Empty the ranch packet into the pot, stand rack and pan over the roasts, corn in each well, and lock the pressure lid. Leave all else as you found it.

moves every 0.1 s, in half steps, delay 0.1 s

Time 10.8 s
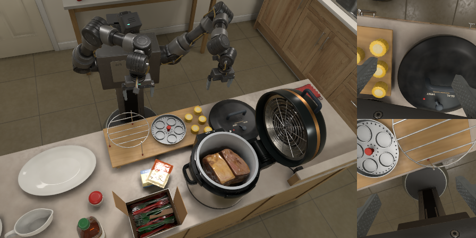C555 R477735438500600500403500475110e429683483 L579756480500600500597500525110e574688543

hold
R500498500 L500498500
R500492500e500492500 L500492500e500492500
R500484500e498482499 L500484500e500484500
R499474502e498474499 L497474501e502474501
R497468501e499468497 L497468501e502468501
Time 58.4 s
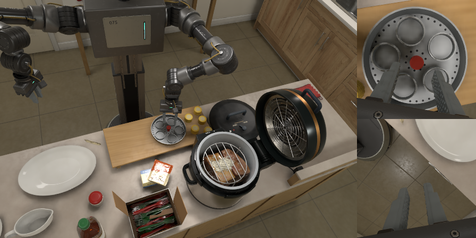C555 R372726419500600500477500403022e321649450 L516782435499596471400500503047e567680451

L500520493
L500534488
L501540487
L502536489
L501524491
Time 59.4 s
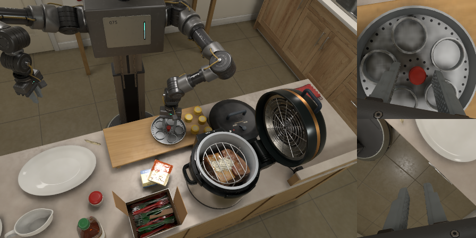C555 R372726419500600500477500403022e321649450 L516792432499596471400500503047e567688451

hold
hold
hold
hold
L500500500500500500492
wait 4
L500488500
L500472500
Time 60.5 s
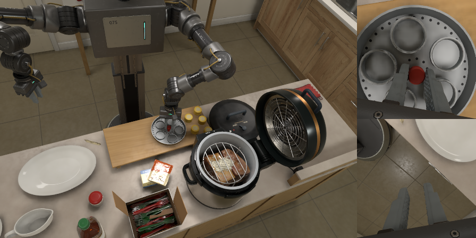C555 R372726419500600500477500403022e321649450 L516792432499596471400500503023e567688451

L501448498e500452500
L504428498500498500500e502432504
L509408494500496500500e504416509
L511398490500492500500e507408516
L514392488500490500500e507406523
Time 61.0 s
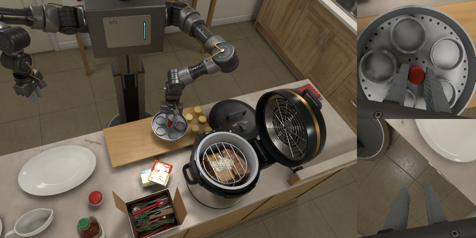C555 R372726419500600500477500403022e321649450 L517777431499596471400500502023e568675452

L518392483500490500500e512408531
L525396478500490500500e518418539
L532400470500490500500e518424544
L543408460500488500500
L552418452500488500500
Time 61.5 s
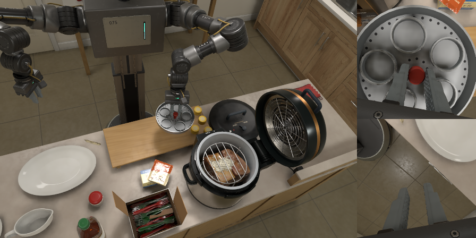C555 R372726419500600500477500403022e321649450 L522750426502596471400500493023e572653461

L561434441498488499500
L569446432498488499500
L575464426500488500500
L576478424500490500500e509502505
L579490424498490499500e500508496
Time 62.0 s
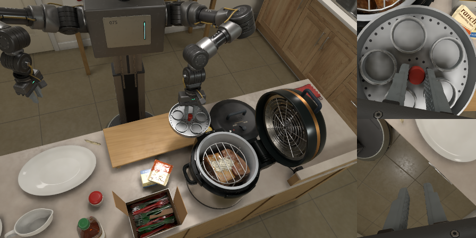C555 R372726419500600500477500403022e321649450 L539734410505596472402500482023e577646469

L578498425498490499500e496514488
L578502425498490499500e491520480
L577502423498490499500e484520476
L578504421498490499500e475524468
L580504422498492499500
